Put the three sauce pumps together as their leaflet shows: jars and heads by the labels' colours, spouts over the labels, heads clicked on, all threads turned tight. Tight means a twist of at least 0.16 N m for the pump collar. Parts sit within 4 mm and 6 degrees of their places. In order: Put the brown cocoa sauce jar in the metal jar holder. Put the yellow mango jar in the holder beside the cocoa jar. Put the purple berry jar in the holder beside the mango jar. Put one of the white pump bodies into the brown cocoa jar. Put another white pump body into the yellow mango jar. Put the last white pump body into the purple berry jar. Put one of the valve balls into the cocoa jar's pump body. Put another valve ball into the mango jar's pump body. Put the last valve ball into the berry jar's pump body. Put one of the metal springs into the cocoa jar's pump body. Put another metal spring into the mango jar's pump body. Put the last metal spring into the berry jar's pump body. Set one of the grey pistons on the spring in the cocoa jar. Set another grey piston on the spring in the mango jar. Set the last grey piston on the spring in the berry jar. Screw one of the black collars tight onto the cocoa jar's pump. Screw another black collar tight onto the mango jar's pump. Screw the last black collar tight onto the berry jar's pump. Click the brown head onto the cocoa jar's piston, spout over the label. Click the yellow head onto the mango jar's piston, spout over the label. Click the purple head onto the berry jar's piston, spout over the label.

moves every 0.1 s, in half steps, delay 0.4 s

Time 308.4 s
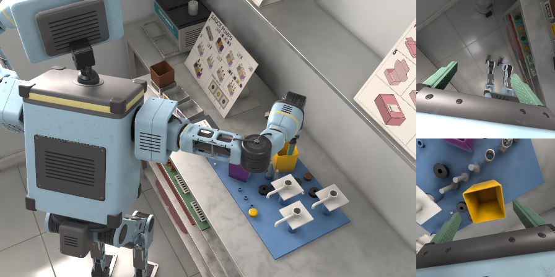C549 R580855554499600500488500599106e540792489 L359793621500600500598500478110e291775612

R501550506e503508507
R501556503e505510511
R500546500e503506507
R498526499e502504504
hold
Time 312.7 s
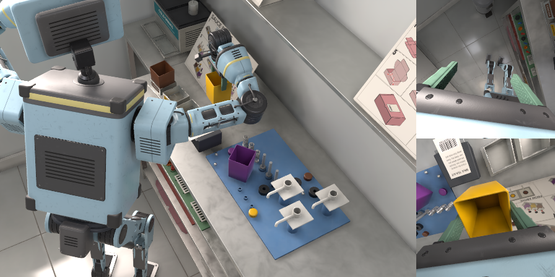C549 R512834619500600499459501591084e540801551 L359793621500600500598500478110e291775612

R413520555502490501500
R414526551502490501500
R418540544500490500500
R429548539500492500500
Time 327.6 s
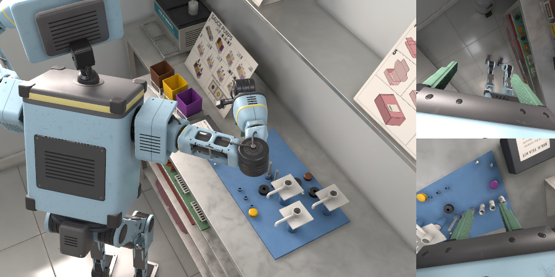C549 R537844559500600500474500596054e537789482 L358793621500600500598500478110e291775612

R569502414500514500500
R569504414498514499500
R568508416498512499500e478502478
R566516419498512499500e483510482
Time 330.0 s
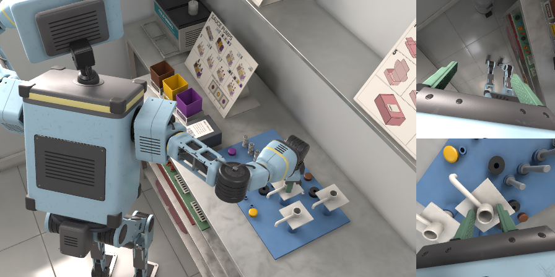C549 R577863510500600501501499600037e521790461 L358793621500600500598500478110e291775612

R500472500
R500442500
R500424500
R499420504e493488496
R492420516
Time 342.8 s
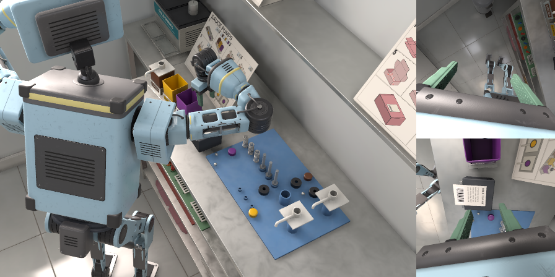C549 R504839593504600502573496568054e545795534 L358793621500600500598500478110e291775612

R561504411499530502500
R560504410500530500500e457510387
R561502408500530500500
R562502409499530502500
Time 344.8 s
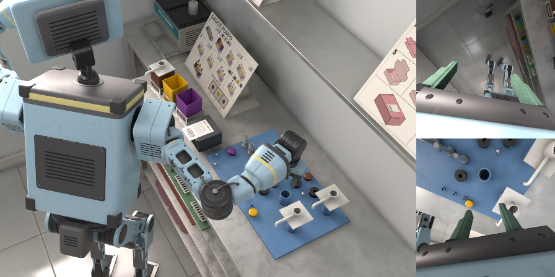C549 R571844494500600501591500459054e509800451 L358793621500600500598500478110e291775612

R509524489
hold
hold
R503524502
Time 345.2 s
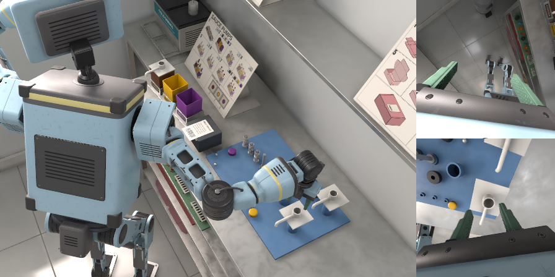C549 R581851480500600500583500445054e510801452 L359793621500600500598500478110e291775612

R506550502
R504554501e502522504
R502544501e501522503
R500524500
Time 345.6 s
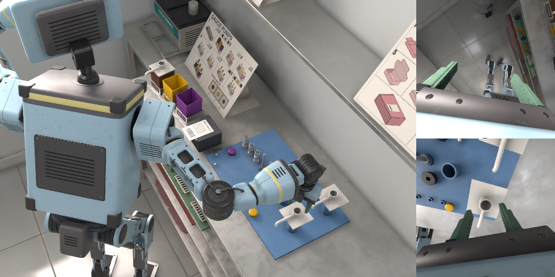C549 R582853479500600500583500444054e510802452 L358793621500600500598500478110e291775612

R500508500
hold
R500500500500502500460
R500498500500502500460
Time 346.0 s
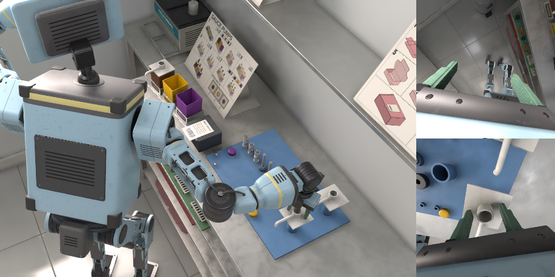C549 R583864480500600500583500444054e511806453 L359793621500600500598500478110e291775612

R500498500500500500460
R500500500500500500462
hold
hold
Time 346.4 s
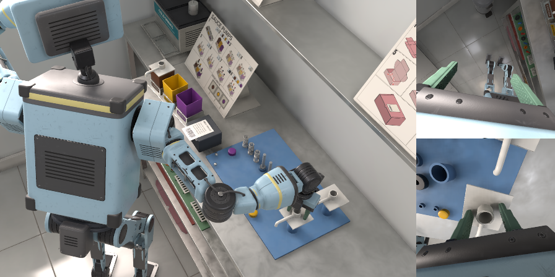C549 R583864480500600500582500443046e511806453 L358793621500600500598500478110e291775612

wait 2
R500472500
R500444500
R500426500e501474498
R499420504e504474501
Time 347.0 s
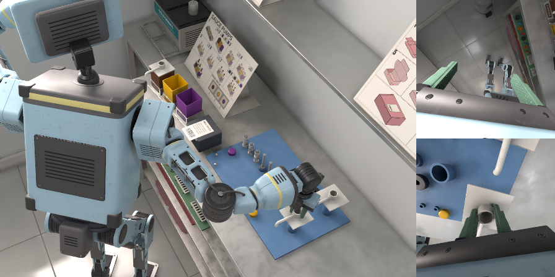C549 R583864480500600500582500443031e511806453 L358793621500600500598500478110e291775612

R492420516e500476500
R479424532
R461436556500498500500
R447450576e493460496
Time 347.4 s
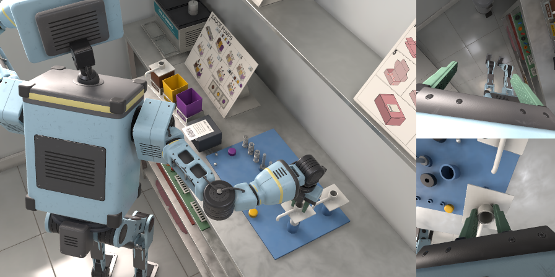C549 R583852480500600500582500443031e511802452 L358793621500600500598500478110e291775612

R441466586e497466498
R436476589502498501500
R436486592
R435490594502498501500
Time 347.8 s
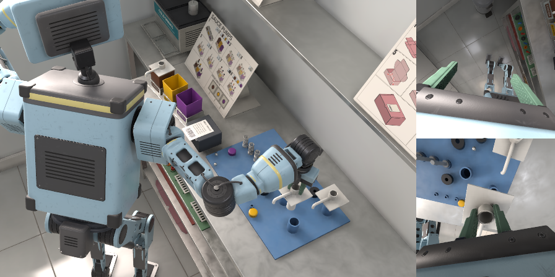C549 R576836489501600500583499444031e511797452 L359793621500600500598500478110e291775612

R435494594e526500519
R435494594502498501500e533496527
R435494594e536472533
R435494594501498503500e541468539
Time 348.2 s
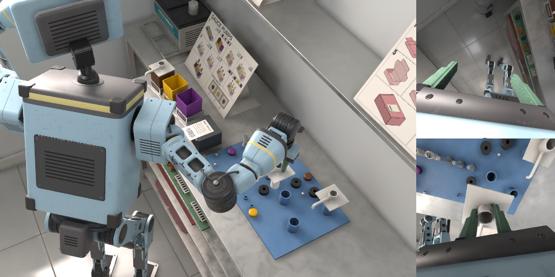C549 R562831508501600500583499445031e511791452 L358793621500600500598500478110e291775612

R434496596e551484550
R434494596502498501500e557498559
R435494594e561504571
R436494592502498501500e561506581
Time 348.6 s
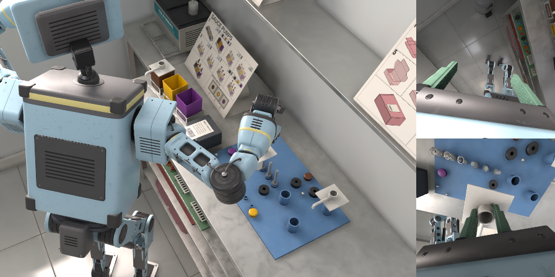C549 R548830528501600499584499446031e517788458 L359793621500600500598500478110e291775612

R436494592502496501500e561514596
R436494592e560524609
R435494594500498500500
R435492594500498500500
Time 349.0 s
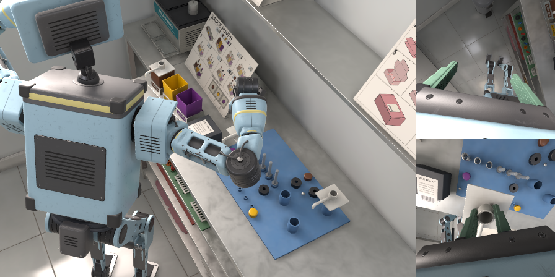C549 R534829549500600500585499447031e529786471 L359793621500600500598500478110e291775612

R435494591
R435494591500498500500
R436494592e503528644
R435494594502498501500e490516635
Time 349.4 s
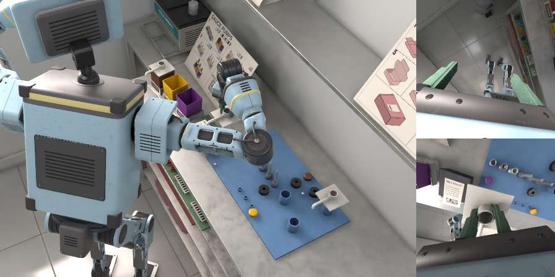C549 R520827569500600500586499449031e542791495 L359793621500600500598500478110e291775612

R435492591502498501500e479496623
R435494591500498500500e473476609
R436494592500498500500e467462600
R436494592503496499500e463458593
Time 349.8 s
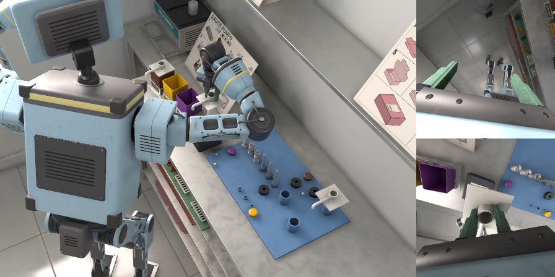C549 R505826589500600499587499450031e546799527 L359794621500600500598500478110e291775612

R436492592e456462588
R438494591e446474589
R436496592502498501500e438478586
R436504592e434472578
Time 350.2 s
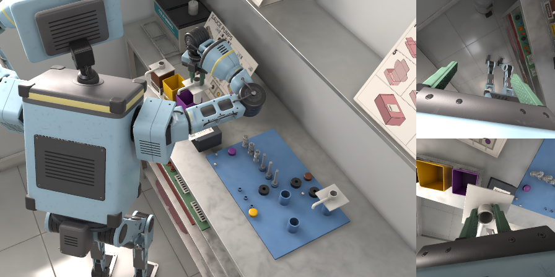C549 R491824609500600499587500451031e540795552 L358793621500600500598500478110e291775612

R441514588500498500500e436482568
R448524578503498499500e437496562
R465542553
R482552527502498501500
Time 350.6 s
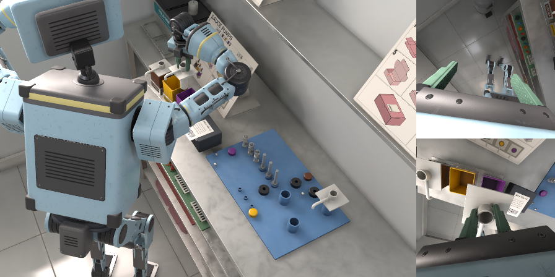C549 R477823629500600499588500453031e528788572 L359793621500600500598500478110e291775612

R496576509
R499590502
R501582498
R500558500
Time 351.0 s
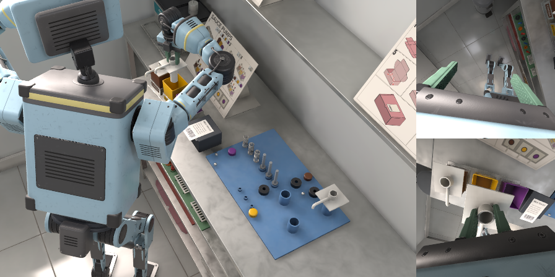C549 R466830644501600500589499454031e515787585 L358793621500600500598500478110e291775612

R500530500
hold
R501500498
hold
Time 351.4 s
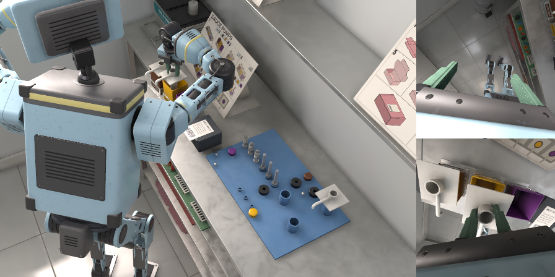C549 R466847644500600500589500454031e515796586 L359793621500600500598500478110e291775612

hold
hold
R505508511497500501500
R511518519
R509524516
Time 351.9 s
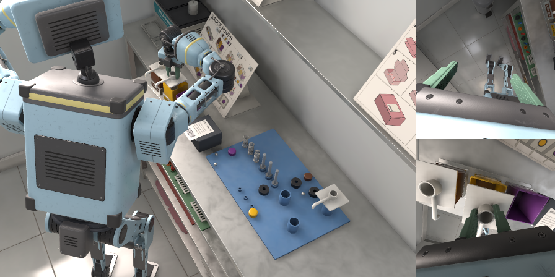C549 R466850644500600500589500454031e515798585 L358793621500600500598500478110e291775612

R504524505500498500500
R500526500
R498524499
R498514499
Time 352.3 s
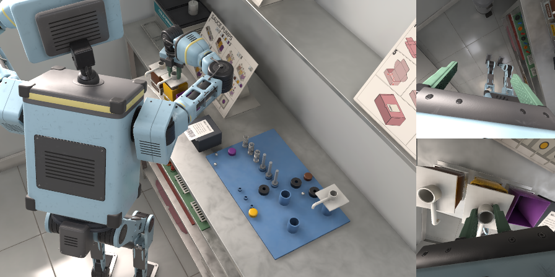C549 R468853647500600498589500454031e514799586 L358793621500600500598500478110e291775612

hold
hold
R500502500500500500512
hold
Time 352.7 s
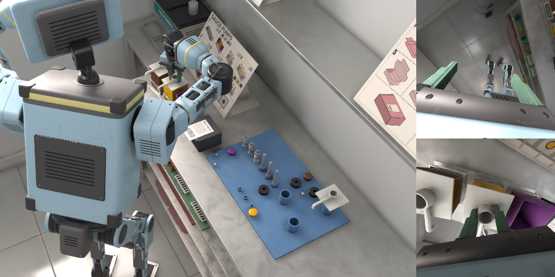C549 R468858647500600498589500455031e514801586 L358793621500600500598500478110e291775612

hold
hold
hold
hold
R500472500
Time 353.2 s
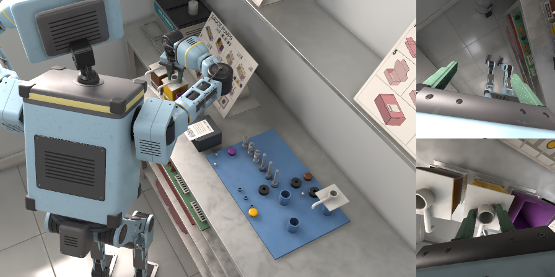C549 R468858647500600499589500455043e514802586 L358793621500600500598500478110e291775612

R503442499
R511428491500502500500
R523432477500504500500
R543440457501506498500
R563454438501508498500e558472442
R573472426498508499500
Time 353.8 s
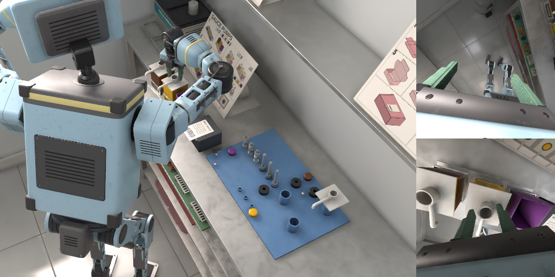C549 R468852647500600499589500455043e514799586 L358793621500600500598500478110e291775612

R577484424499508497511
R578496422501510498500
R578500422501510498500
R579502420499508497500
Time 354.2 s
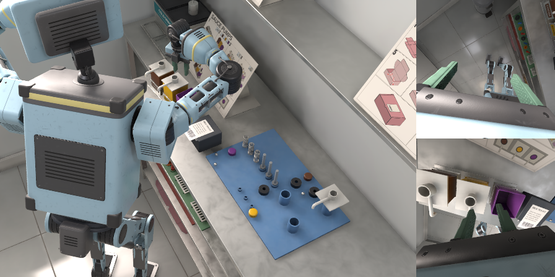C549 R477839638500600500587500451043e523793578 L358793621500600500598500478110e291775612

R579502420499508497500
R576504421501510498500
R576504421501510498500
R578504422499508497500
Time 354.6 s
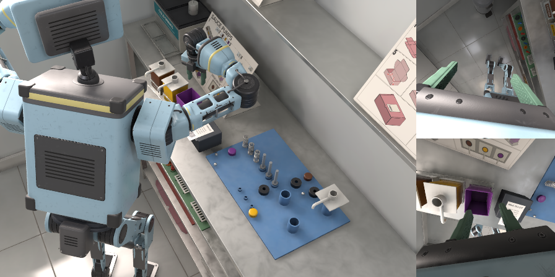C549 R494837621502600501583499445054e537793559 L358793621500600500598500478110e291775612

R578504422499508497500
R578504422501510498500
R578504422501510498500
R578504422501508498500
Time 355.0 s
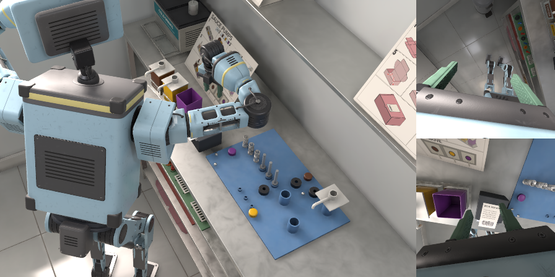C549 R511838604504600502579498439054e545795536 L358793621500600500598500478110e291775612

R578504422501508498500e484508405
R578504422501510498500e480512410
R578504422501510498500e474512416
R578502422502510497500e472510424
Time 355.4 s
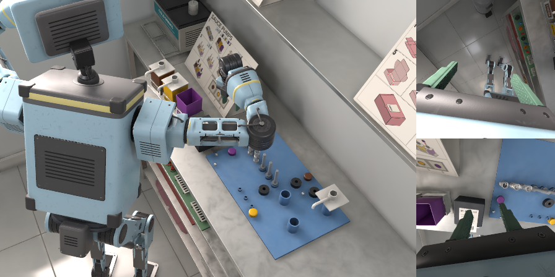C549 R529839587505600503575498434054e546796512 L358793621500600500598500478110e291775612

R579504420501510496500
R578504422499508497500
R578504422501508498500
R578504422502510497500
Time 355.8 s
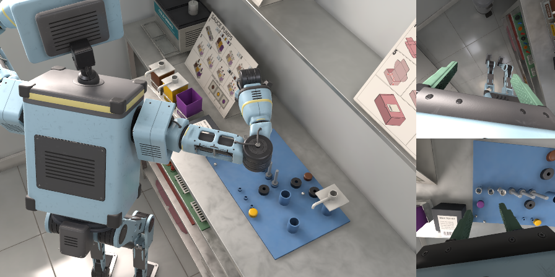C549 R546840570506600504570498429054e541798492 L358793621500600500598500478110e291775612

R579504420502510497500e475508462
R579504420501510498500e482508473
R578504422501510498500e482508476
R578504422502508497500
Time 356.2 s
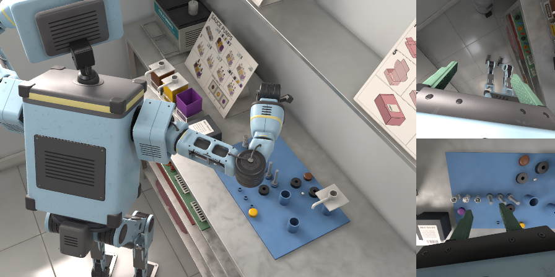C549 R565841550508600505565498424054e534799476 L358793621500600500598500478110e291775612

R578504422502508497500
R578502422501510496500e498500496
R578504422499510497500e502502504
R578508422501510498500e509498511
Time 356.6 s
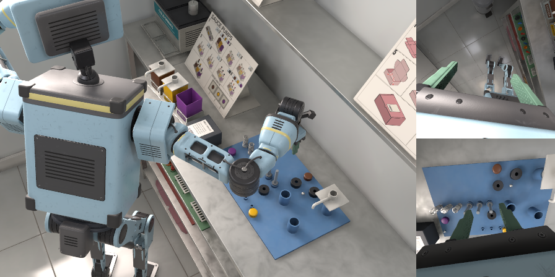C549 R581842535510599505559499420054e531800472 L358793621500600500598500478110e291775612

R577512424502510497500e514502519
R575520427502508497500
R569528433501506498500
R550532454501506498500
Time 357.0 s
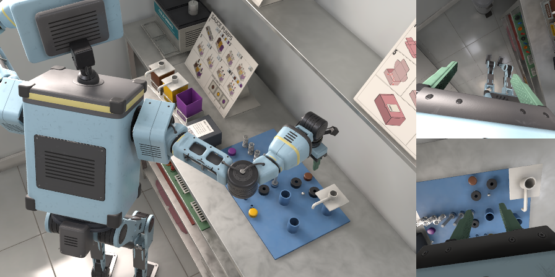C549 R598843518511599506554499416054e530800471 L358793621500600500598500478110e291775612

R527538474499504497500
R513524492
hold
hold
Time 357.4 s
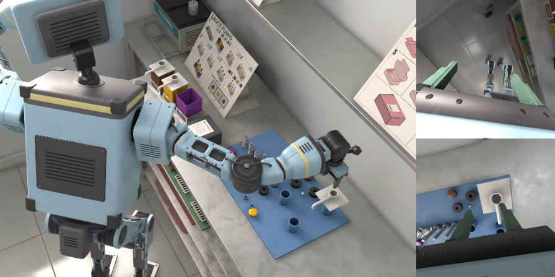C549 R614847502512599508548501412054e534800476 L358793621501600500598500478110e291776613

R500500500
R500504500 Le498494496
R503524499
R503546499500502500500
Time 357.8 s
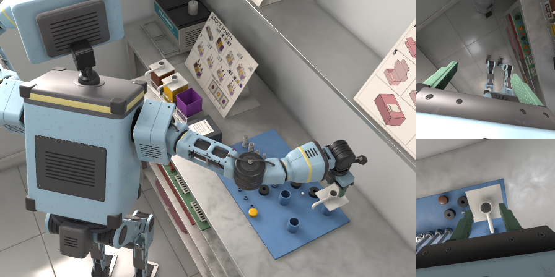C549 R618852498514599508547500412054e535801479 L358793621500600500598500478110e291776613

R503550499
R500542500
R500524500
hold
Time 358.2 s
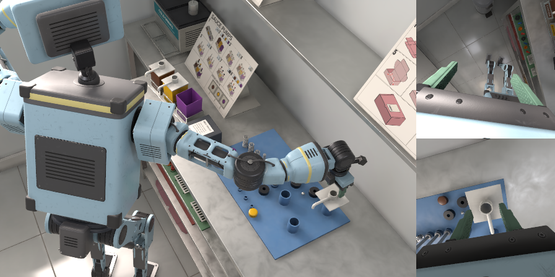C549 R618855498514599507547500412054e535801479 L358793621500600500598500478110e291775612

R500500500
R500500500500500500460
R500500500500500500460
R500500500500500500460
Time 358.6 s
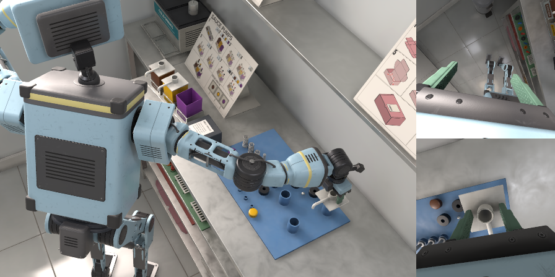C549 R618863498514599507546500411054e536803480 L358793621500600500598500478110e291775612

R500500500500500500468
hold
hold
R500472500
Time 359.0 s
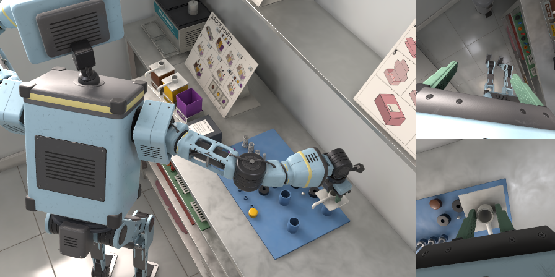C549 R618864498514599507546500411032e536803480 L358793621500600500598500478110e291775612

R500444500e498490496
R500428500e497486498
R499422502e500482500
R488422511
R475426527
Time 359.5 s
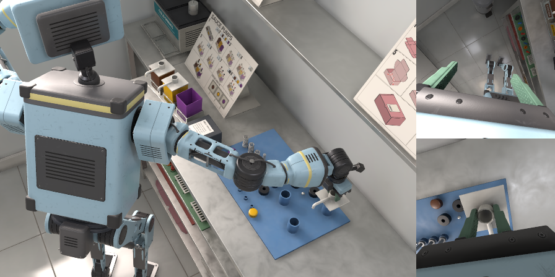C549 R618861498514599507546500411032e535802479 L359793621500600500598500478110e291775612

R454436544500498500500
R436448561e479498470
R426464568
R423476573502498501500
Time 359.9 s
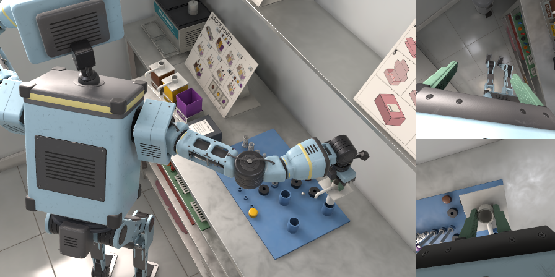C549 R617845499514599507546500411031e535799478 L359793621500600500598500478110e291775612

R420484577e486500481
R418490577501498503500e494506491
R418492577501496503500e500506500
R418494577e504504505
